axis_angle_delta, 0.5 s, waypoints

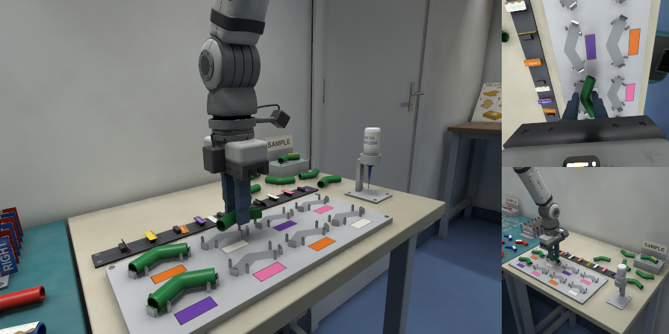R 499 105 56, 1 0 -100, -98 -22 -1, 23. Camera 113 238 235, 89 -37 -25, -39 -92 -4

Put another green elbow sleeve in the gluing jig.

position: -6.4 0.4 -1.7; rotation: -0.11 0.44 0.89 1.1; gripper: 2.2
